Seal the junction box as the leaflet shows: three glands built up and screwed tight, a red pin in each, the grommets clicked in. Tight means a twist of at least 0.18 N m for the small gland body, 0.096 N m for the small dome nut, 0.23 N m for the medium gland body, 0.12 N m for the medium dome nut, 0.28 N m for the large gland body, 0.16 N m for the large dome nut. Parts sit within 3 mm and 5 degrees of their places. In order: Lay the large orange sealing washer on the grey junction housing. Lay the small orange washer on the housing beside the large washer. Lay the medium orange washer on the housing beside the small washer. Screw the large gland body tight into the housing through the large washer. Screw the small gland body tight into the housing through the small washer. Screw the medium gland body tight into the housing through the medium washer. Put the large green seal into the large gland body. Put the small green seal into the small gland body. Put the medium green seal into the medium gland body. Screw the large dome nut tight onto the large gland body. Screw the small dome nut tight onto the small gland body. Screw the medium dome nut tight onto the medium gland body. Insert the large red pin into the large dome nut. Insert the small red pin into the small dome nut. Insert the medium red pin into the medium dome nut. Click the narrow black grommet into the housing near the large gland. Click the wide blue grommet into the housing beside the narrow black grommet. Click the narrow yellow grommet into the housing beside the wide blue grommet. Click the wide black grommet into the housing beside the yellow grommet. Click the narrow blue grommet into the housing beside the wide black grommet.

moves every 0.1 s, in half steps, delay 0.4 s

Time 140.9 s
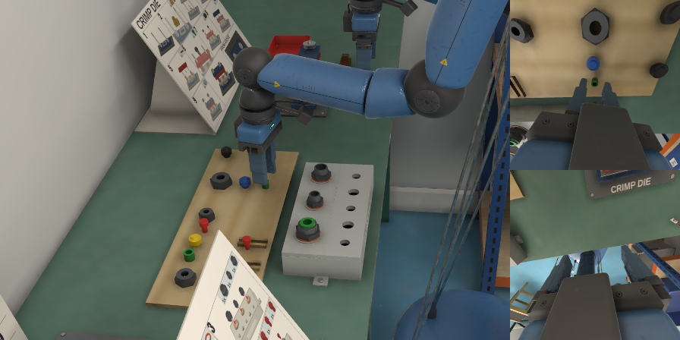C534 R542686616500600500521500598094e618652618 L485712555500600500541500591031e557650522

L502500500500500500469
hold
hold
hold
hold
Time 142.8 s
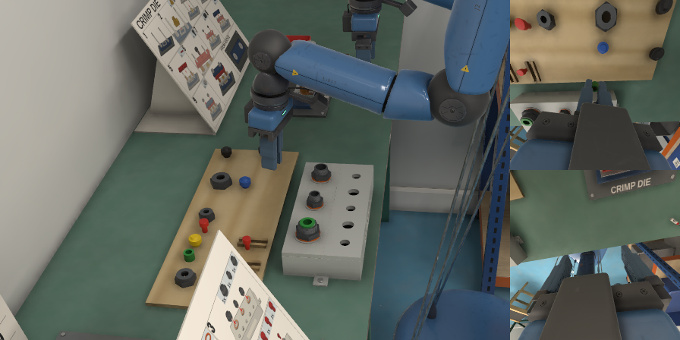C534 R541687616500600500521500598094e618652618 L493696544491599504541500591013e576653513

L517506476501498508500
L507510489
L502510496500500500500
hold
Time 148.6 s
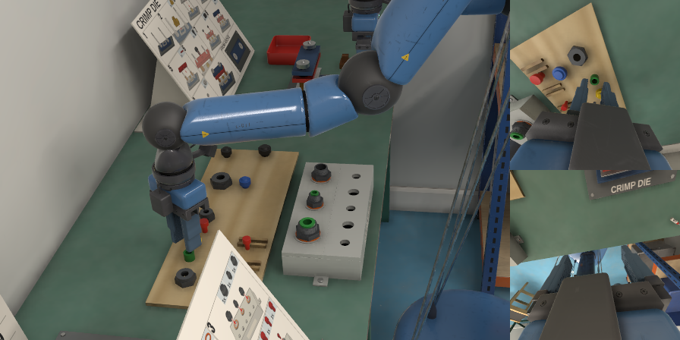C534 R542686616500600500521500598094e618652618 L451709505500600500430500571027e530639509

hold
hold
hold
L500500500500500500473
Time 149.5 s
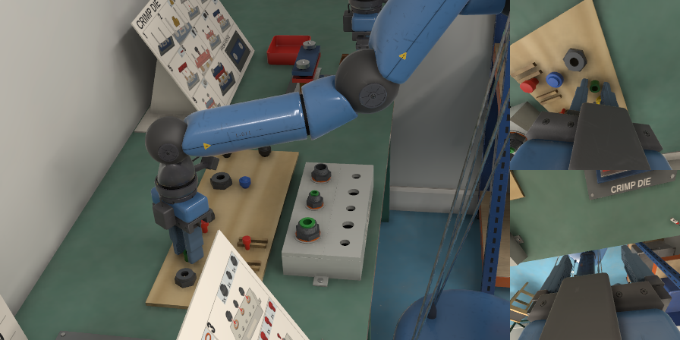C534 R542686616500600500521500598094e618652618 L451714505500600500430500571027e529638509

hold
hold
hold
hold
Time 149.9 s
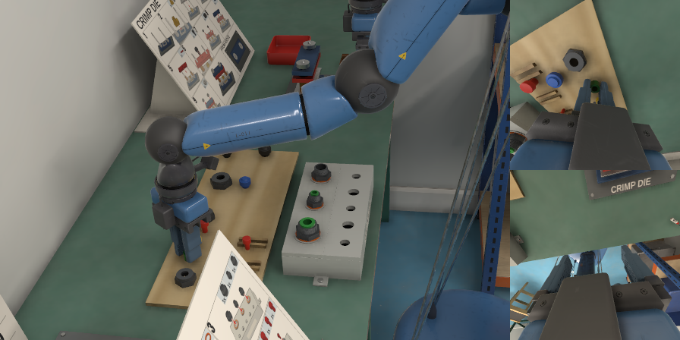C534 R542686616500600500521500598094e618652618 L451714505500600500430500571018e529638509

L500488500
L500474500
L502456502
L509442505498500500500
L537440524496500502500
L570448546496500502500
L592468557495500505500
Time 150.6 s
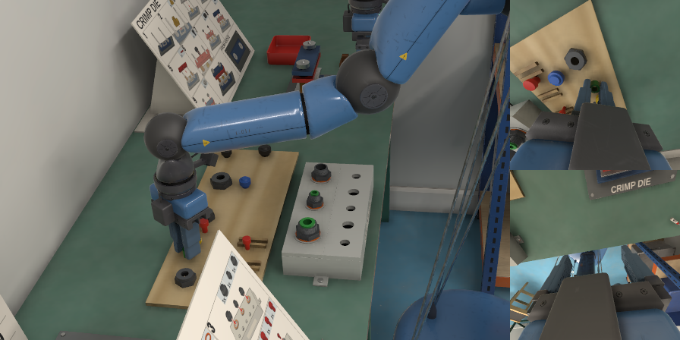C534 R542686615500600500521500598094e618652618 L451710505500600500430500571018e530639509

L599484565493500507500
L603492566493500507500
L603492566493500505500
L601494566493500505500
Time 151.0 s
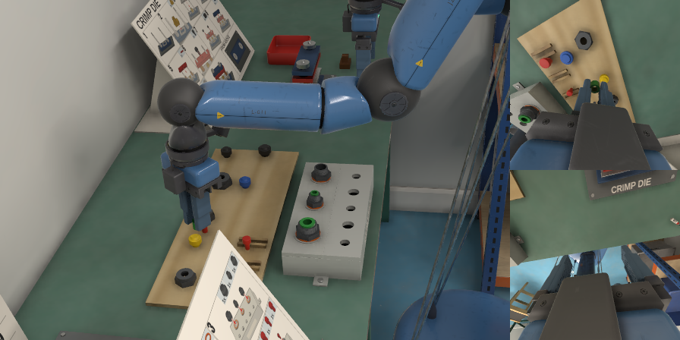C534 R541686615500600500521500598094e618652618 L461698512497600498430500571018e546647513

L601494566493500507500
L600494564493500507500
L596494561493500507500
L576498549495500507500
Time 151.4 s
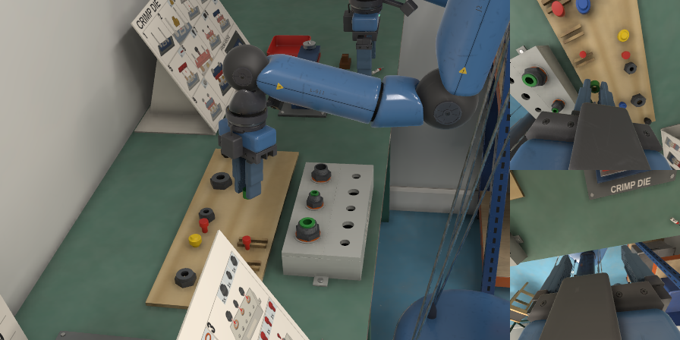C534 R542686616500600500521500598094e618652618 L484695527491599492430500571018e568652515

L557502535495500505500
L535508522496500502500
L518510512
L509510507500500500500
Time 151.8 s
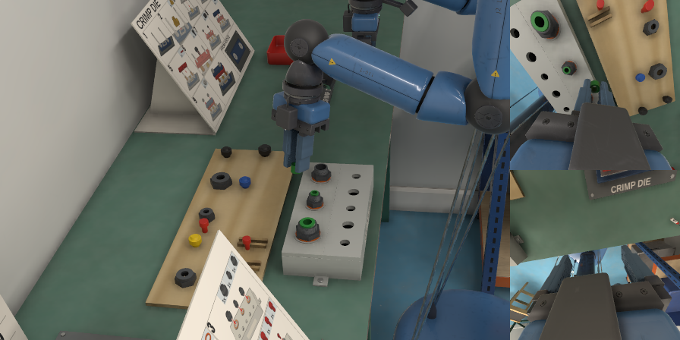C534 R542686616500600500521500598094e618652618 L505694540485598486430500571018e583653510

L504508503
hold
L500500500
hold
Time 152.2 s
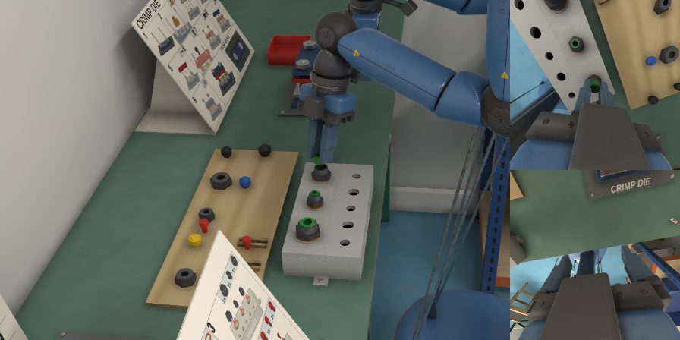C534 R542686615500600500521500598094e618652618 L512695545483597483430500571018e585653508

hold
L500502500
L498508500
L498510500
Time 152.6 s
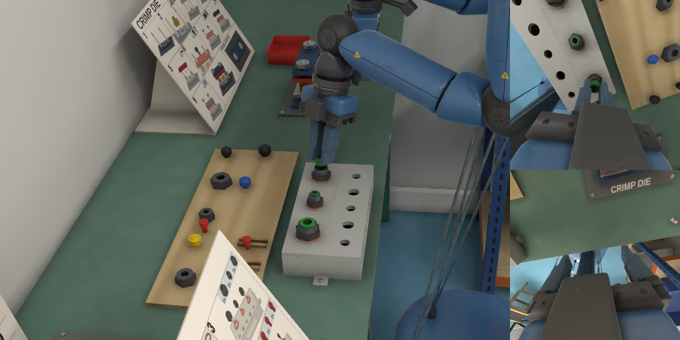C534 R542686616500600500521500598094e618652618 L512696545483597483430500571018e585653508

L500506500
L502504500
hold
L502500502502500498500
L502500502505500495500
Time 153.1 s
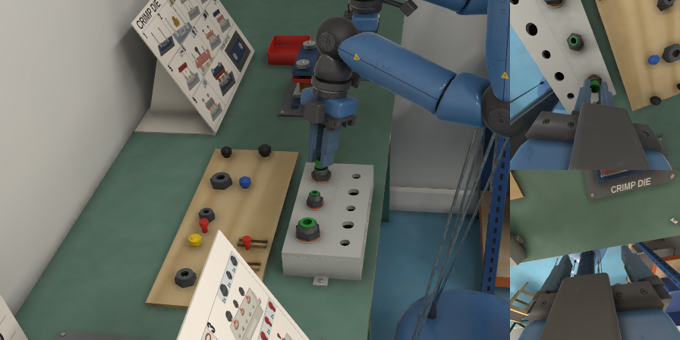C534 R542686616500600500521500598094e618652618 L512697545483597483430500571018e585653508

L500500502511500491500
L500500500514500486500
L500502500516500484500
L498504498516500482500
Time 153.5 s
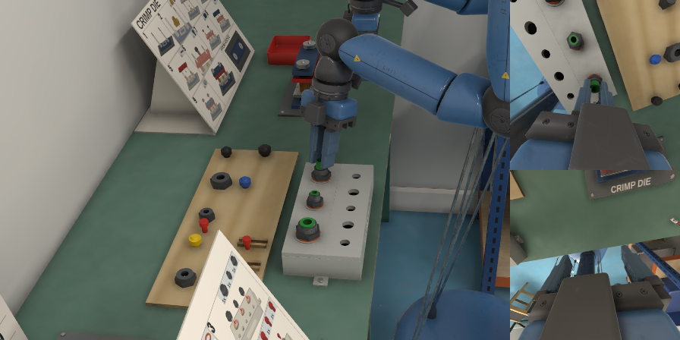C534 R542686616500600500521500598094e618652618 L512698545484598484430500571018e585653508

L498506498512500486500
L500506500505500493500
L500506500
hold
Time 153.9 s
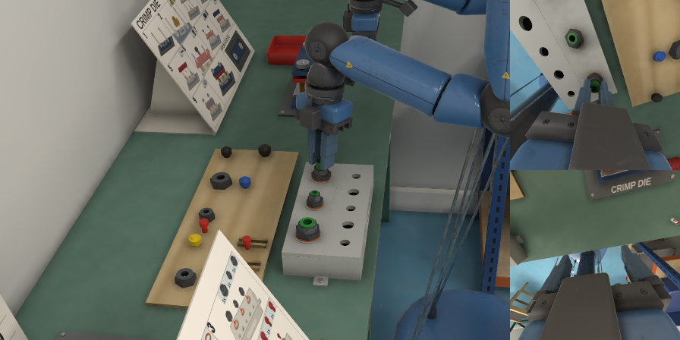C534 R542686615500600500521500598094e618652618 L512698545495600496430499571018e583653510

hold
L500500500
hold
hold
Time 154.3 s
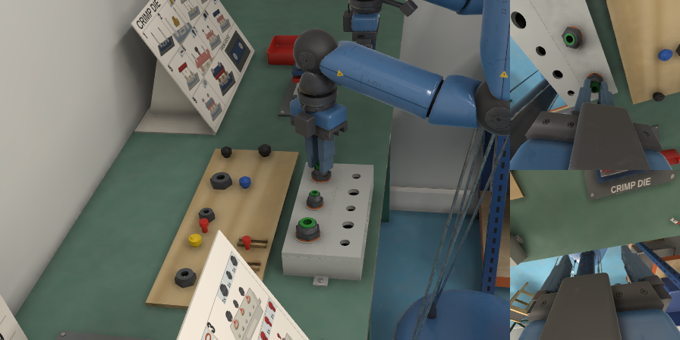C534 R542686616500600500521500598094e618652618 L512699545500600500430500571018e583653510

hold
L500500500500500500529
hold
hold
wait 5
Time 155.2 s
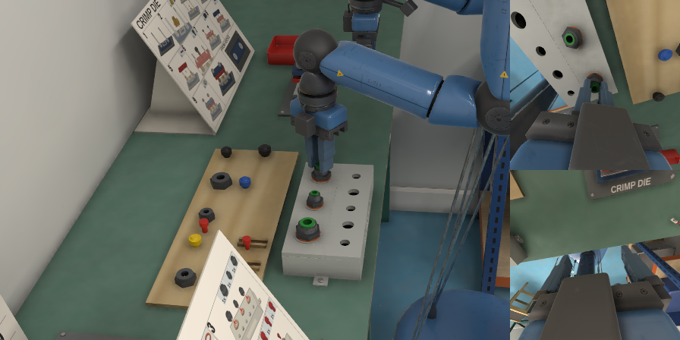C534 R542686616500600500521500598094e618652618 L512699545500600500430500571026e583653510

L500494500
L500484500
L490480501500496500500
L467486510500488500500
L440496519500474500500
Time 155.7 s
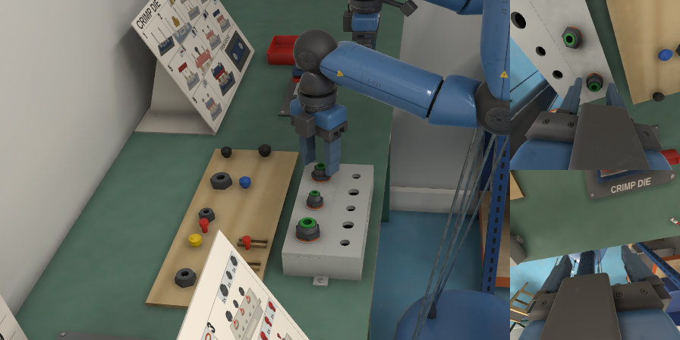C534 R542686616500600500521500598094e618652618 L512699545500600500430500571047e583653510

L413506529500456500500
R498500500 L395510535500444500500
L389512536500438500500
L387514536500434502500
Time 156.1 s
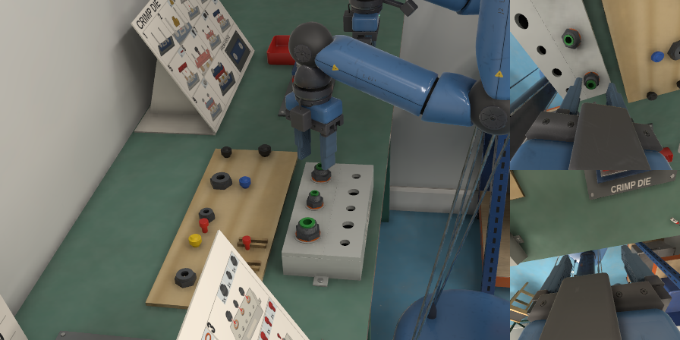C534 R542686615500600500521500598094e618652618 L507696546500600500425500566047e575653514

L391514535500434502500
L403516532500436502500
L428522523500440502500
L455524513500448502500
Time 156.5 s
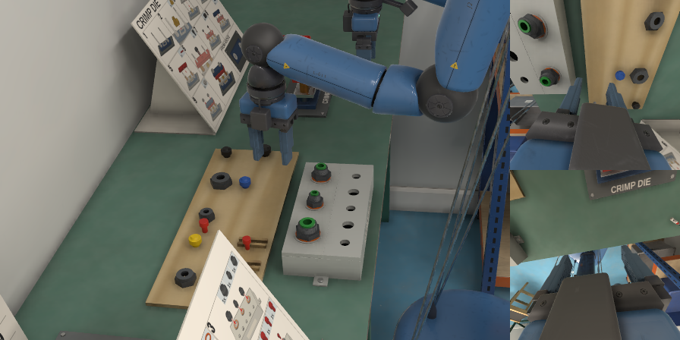C534 R541686616500600500521500598094e618652618 L483699554501600500404501528047e553648523

L479522507500464502500
L494516503500482502500
L500510500
L502508500
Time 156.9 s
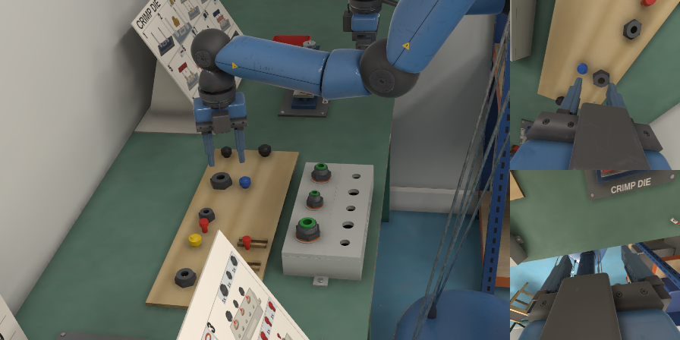C534 R541686616500600500521500598094e618652618 L465703560501600499402501481047e537641530

L502504500500500500500
hold
hold
L500514500
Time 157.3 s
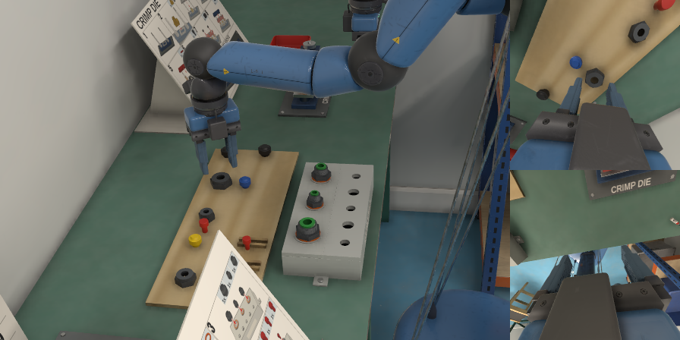C534 R542686615500600500521500598094e618652618 L463707561500600500405500469047e536640530

L500528500
L500530500
L500528500
L500522500
